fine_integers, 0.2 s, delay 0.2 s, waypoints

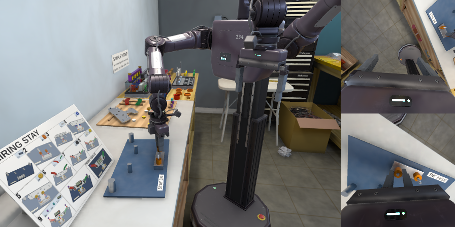R 528 -71 928, -1 0 -100, 29 96 -1, 23. L 461 305 1247, 0 0 -100, 0 -100 0, 110. Base. Camera 1055 595 1441, -61 -69 -39, -74 67 -2
52766,-7093,92841,-4630,-30983,92,2266,46068,30480,124703,31398,-4,-34,11000,0,0,0

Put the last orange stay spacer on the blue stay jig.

52725,-7093,92035,-4803,-31100,-11,5,46056,30485,124721,31409,-2,-13,11000,12,4,3
